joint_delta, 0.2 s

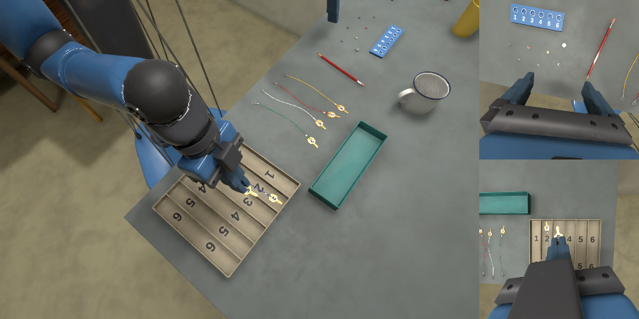R joints -2 -5 120 3 -87 -5, 495 -190 175, 47 6 -88, 13 -99 0, 3. L joints 33 -3 111 2 -94 144, 406 418 120, 22 11 -97, -4 -99 -12, 94. Torso joints 773. Camera 598 -304 625, -26 31 -91, 80 59 -3

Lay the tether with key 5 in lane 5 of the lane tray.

R581505497534495434497
